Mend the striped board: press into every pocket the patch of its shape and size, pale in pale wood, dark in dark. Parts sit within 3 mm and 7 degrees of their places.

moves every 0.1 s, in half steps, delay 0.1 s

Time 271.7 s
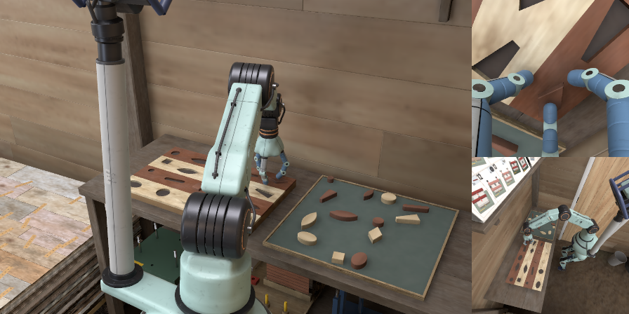C528 R520713609500600500539500592046t500469647i527516647m473516646e506606536

R526472472500508500500i501501500
R543476456500512500500m499500500
R560484439500516500500m501500500
R571490428498516499500
R576494423498516499500
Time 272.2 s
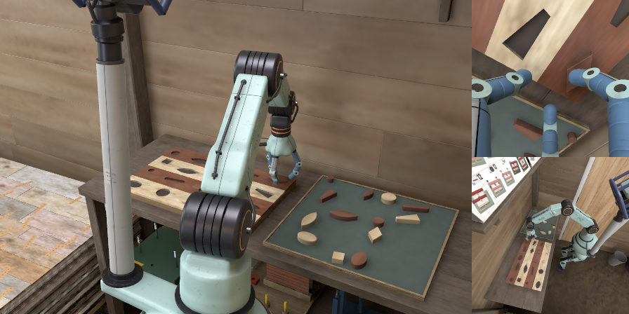C528 R533707596500600500550500587049t500467647i528516647m472517647e512595528

R576498423500514500500
R574500423500514500500
R575500421498516499500
R577500421498516499500
R576500423498516499500
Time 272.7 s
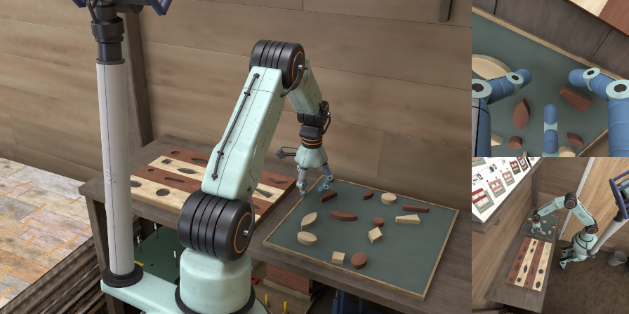C528 R553707575500600500562500579049t500467647i528516647m472517647e522588517

R576500423500516500500
R575500421500516500500
R574500423498514499500
R577500421498516499500
R574500424498516499500
